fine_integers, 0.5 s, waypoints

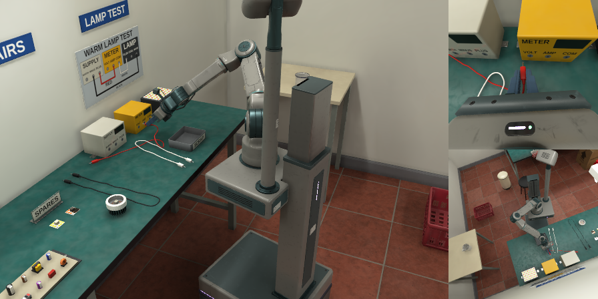R 647 51 72, 67 28 -69, 37 -93 -2, 11. Base. Camera -768 1280 1008, 53 -68 -51, -79 -61 -1
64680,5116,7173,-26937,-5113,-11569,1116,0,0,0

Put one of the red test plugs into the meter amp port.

67412,-359,4173,-27705,-3244,-11913,48,0,0,3
